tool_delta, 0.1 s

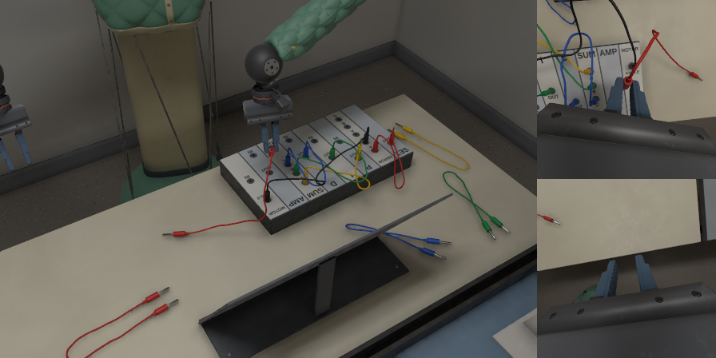R -582 905 991, 22 91 -35, -84 0 -54, 29. L 5 930 1070, 8 95 -31, -97 1 -23, 12. Camera 1938, 0 70 72, 100 0 0

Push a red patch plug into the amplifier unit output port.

R500500500 L463492496506520486488
